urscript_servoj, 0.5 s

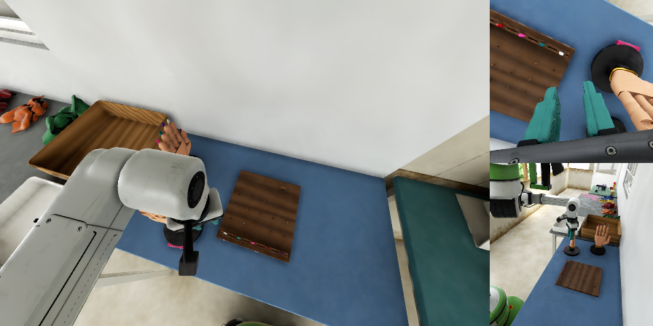R joints -109 78 93 112 -77 -91 -31, 576 313 1030, 1 1 -100, -47 88 0, 30. Torso joints 533. Base. Head 10 59. Camera 509 207 1439, 51 9 -86, 17 -99 0
servoj([-1.9057, 1.3550, 1.6246, 1.9490, -1.3442, -1.5940, -0.5330])
rq_move(175)
set_torso([0.533])
set_base([0.000, 0.000, 0.0000])
set_head([0.1725, 1.0292])

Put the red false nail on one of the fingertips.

servoj([-1.8547, 1.3510, 1.7845, 2.0624, -1.2733, -1.4839, 0.1679])
set_base([0.000, 0.000, 0.0001])
set_head([0.1714, 1.0285])
